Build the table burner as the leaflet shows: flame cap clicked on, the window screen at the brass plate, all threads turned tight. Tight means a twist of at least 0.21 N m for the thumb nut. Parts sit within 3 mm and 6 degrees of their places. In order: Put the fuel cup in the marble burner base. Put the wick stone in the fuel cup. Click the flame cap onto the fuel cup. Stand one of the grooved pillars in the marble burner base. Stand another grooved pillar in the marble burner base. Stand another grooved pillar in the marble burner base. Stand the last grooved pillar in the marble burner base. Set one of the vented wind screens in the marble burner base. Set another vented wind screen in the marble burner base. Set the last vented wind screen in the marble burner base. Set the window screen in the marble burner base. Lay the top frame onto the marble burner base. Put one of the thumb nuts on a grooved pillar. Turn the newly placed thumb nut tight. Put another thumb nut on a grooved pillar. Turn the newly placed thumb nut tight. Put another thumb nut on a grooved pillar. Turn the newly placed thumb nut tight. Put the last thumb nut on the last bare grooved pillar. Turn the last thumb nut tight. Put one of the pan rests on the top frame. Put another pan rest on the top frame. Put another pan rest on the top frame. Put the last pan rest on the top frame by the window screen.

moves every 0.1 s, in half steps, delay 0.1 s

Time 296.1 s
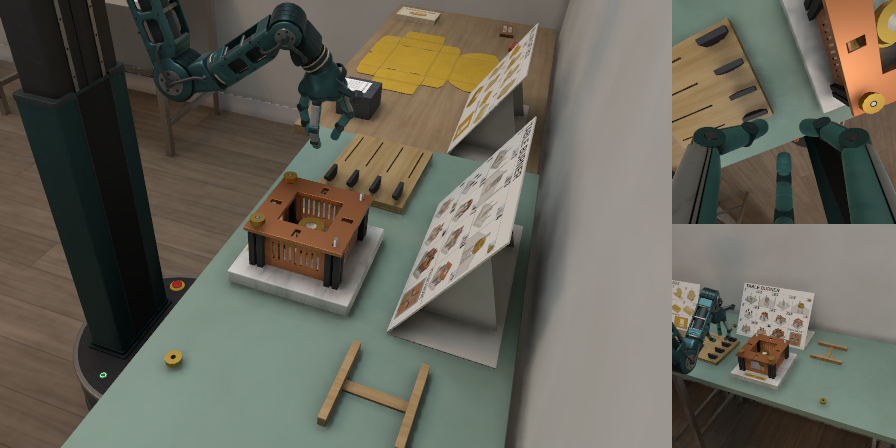C538 R505647511500600500403500474041t500471652i525514653m475515652e429622524

B569500500
B568500500
B565500500
B560500500
B554500500
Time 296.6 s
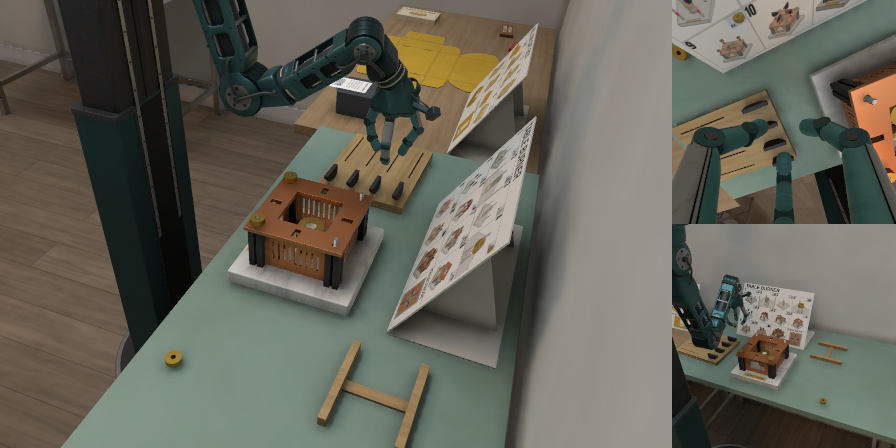C538 R536647500500600500403500474041t500471652i525514653m475515652e463622512

B546500500
B538500500
B530500500
B520500500
hold
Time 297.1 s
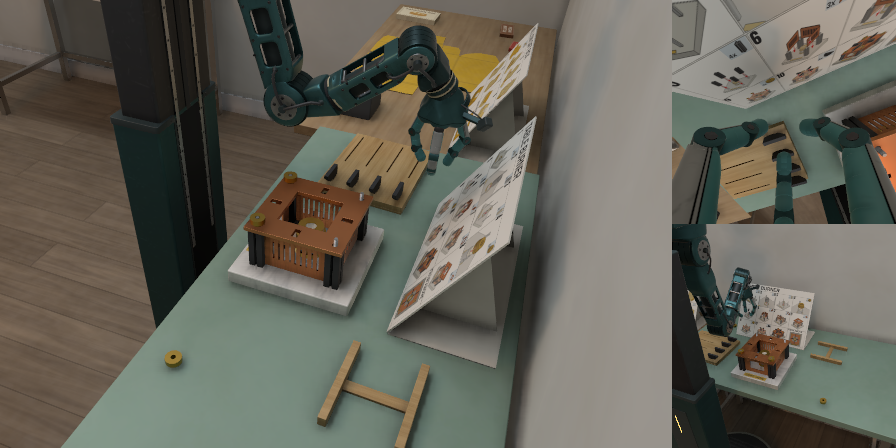C538 R559648492500600500403500474041t500471652i525514653m475515652e486622504

hold
hold
hold
hold
hold
